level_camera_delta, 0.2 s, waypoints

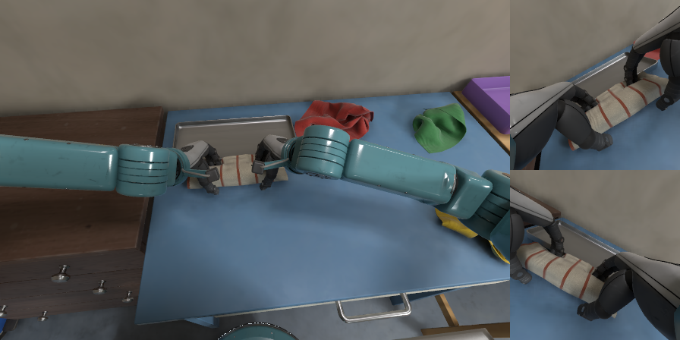R 17 454 320, -31 95 -4, -8 2 100, 57, tips 15 11 125, 21 83 125, 4 84 125. L -92 456 309, 31 95 3, 8 0 -100, 57, tips 15 -11 124, 21 -83 126, 4 -83 126. Base. Head -6 54. Camera 1261, 0 81 58, 100 0 0

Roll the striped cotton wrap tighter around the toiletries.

R500504499498500500492t500505500i499495501m500499500 L500501501500500500490t500495500i500505500m500506500 B500500500
